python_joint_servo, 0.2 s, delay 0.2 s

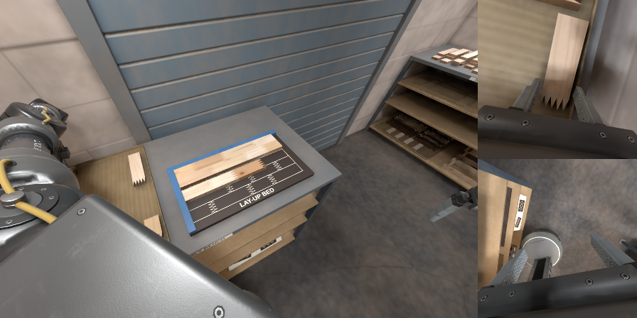R joints 119 42 -121 108 -73 17 152, 506 -330 231, 0 0 -100, 0 -100 0, 110. L joints 65 74 -128 23 -55 36 21, 186 897 36, -20 14 -97, 58 81 0, 58. Torso joints 803. Base. Head 29 49. Camera 119 38 647, 58 32 -75, 48 -88 0
right.servo_j([2.079, 0.732, -2.120, 1.881, -1.274, 0.295, 2.660])
right.gripper.move(0.110)
left.servo_j([1.141, 1.287, -2.226, 0.396, -0.958, 0.634, 0.370])
left.gripper.move(0.058)
torso.move(0.803)
base.move(0.000, 0.000, 0.000)
head.move(0.502, 0.847)

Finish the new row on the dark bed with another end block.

right.servo_j([2.080, 0.732, -2.120, 1.882, -1.274, 0.295, 2.661])
left.servo_j([1.113, 1.278, -2.228, 0.388, -0.930, 0.655, 0.395])
base.move(0.000, 0.000, 0.001)
